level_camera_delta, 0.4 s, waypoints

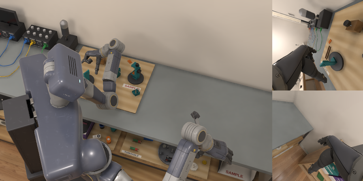R 340 1126 575, 0 100 0, 100 0 5, 96, tips 15 -12 123, 21 106 124, 4 106 125, -13 107 122, -28 104 102. L -231 1307 1219, -41 83 -38, 76 8 -64, 71, tips 15 12 123, 15 -104 124, 6 -44 75, -10 -41 66, -22 -39 60. Base. Camera 2255, 2 78 63, 100 -3 0

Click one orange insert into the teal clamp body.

R500500500 L483501519522522485474t501480495i500515500m500500500r500500500l500500500 B500500500
